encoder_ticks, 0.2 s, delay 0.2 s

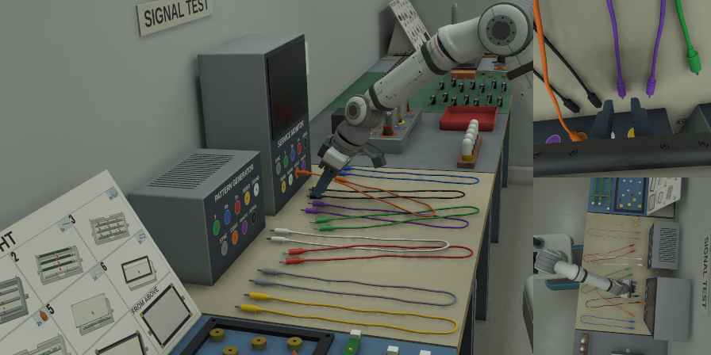R joints 27 21 106 19 24 -30, 611 -248 44, 50 -10 -86, 21 98 0, 23. Torso joints 259. Camera 380 1316 631, 21 -92 -33, -98 -20 -7
2356,2283,3259,2263,2326,1704,23,259

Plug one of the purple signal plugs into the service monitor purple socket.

2355,2287,3260,2259,2324,1705,23,259
